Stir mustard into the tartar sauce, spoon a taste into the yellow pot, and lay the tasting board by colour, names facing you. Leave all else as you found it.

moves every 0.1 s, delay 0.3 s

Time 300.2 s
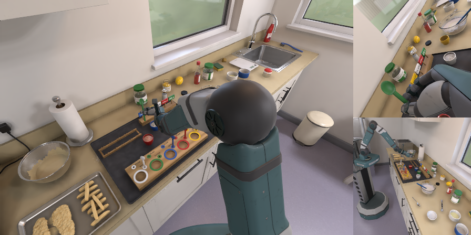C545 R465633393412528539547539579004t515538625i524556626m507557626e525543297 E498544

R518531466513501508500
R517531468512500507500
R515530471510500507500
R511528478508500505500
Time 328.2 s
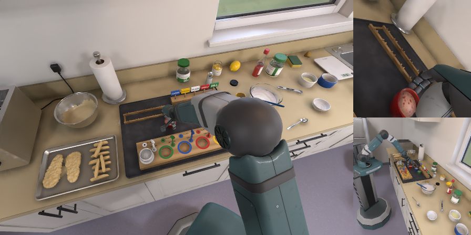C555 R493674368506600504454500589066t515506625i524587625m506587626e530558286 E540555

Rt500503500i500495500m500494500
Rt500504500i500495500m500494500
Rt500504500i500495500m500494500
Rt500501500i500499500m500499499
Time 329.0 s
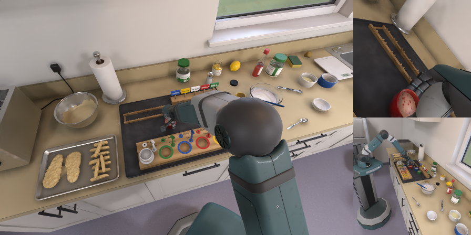C555 R493674368506600504454500589051t515511625i524577626m506576626e530558286 E540555

R500494500t500511499i500493500m500493499
R500485500
R500473499
R500461499
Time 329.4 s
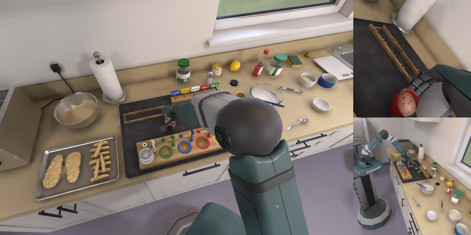C555 R493674368506600503454500589050t515513625i524578625m506577625e530558286 E540555

R501451499
R504448497
R509450493500501500500
R519460486500503500500
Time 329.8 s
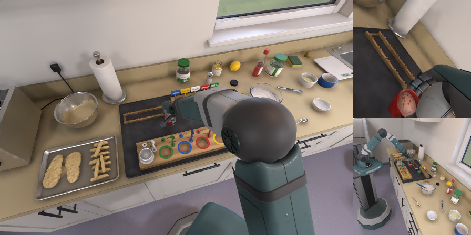C555 R493664368506600504454500589049t515512625i524577626m506576625e532553281 E540555

R530472479500504500500
R539484472499505500500
R544492469499506500500
R546498467499507500500
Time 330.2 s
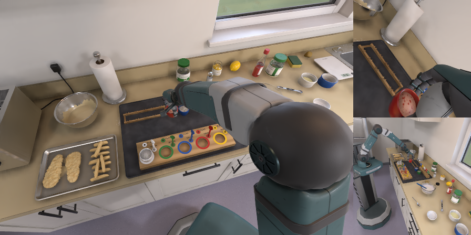C555 R497645365506600504455499589049t515512625i524577626m506576625e537543270 E540555

R546501467500508500500
R544505469500508500500
R540511472499507499500
R532520479499506499500
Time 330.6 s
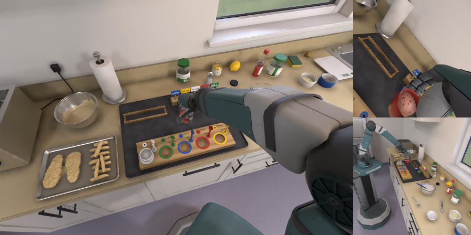C555 R514641353506600503463499593049t515512625i524577626m506576625e545536258 E540555

R521530487
R512536494500502500500
R505540498
R502538500
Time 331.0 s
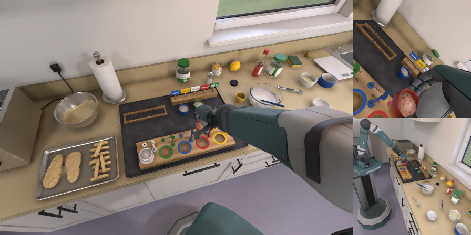C555 R529645341506600502472499596049t515512625i524577626m506576625e550533250 E540555

R501533500
R501523500
R500511500500500500500
R500502500
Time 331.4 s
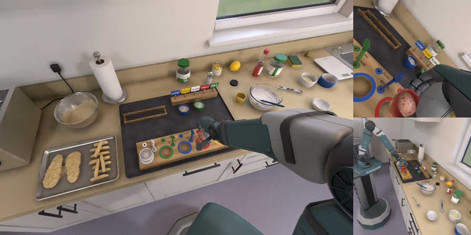C555 R532660340506600502474499597049t515512625i524577626m506576625e548537260 E540555

hold
hold
R500501500
R500504501
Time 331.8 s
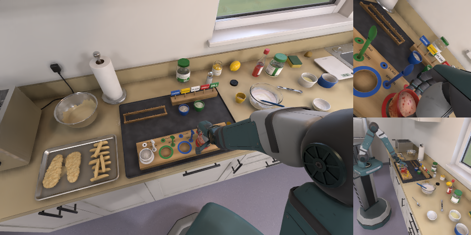C555 R532667340506600502474499597049t515512625i524577626m506576625e548539266 E540555

R500507501
R500508501
R500508500
R500507500
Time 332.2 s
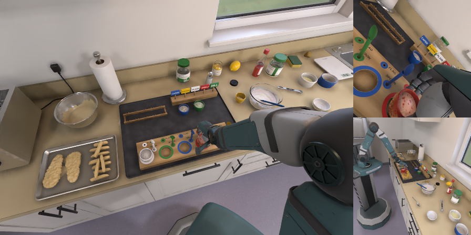C555 R532667340506600502474499597049t515512625i524577626m506576625e547539267 E540555

R500504500t502511499i498494499m500495499
hold
hold
hold
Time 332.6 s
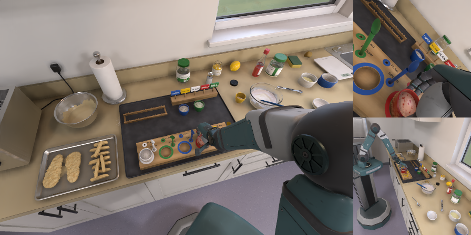C555 R532671340506600502474500597049t515512625i524577626m506576625e547541270 E540555

hold
Rt500506500i500497500m500497500
Rt499500500i500499500m500499500
Rt500498500i500502500m500502500
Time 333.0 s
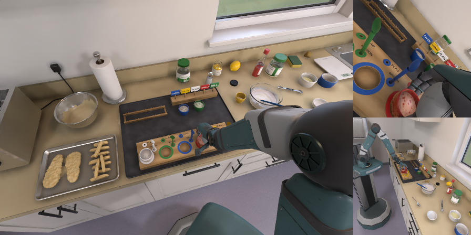C555 R532671340506600502474499597049t516512625i523577626m506576625e547541270 E540555

Rt500496500i500504500m500504500
Rt500491500i500512500m500513500
hold
Rt500497499i500507499m500507499
